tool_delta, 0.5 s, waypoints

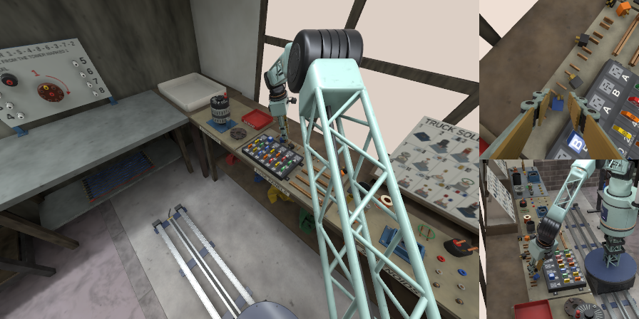R 281 649 801, 33 94 -7, -31 3 -95, 42. Base. Camera 711, 0 74 67, 100 0 0

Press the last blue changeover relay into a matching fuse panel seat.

R497501507500500500500 B500500500
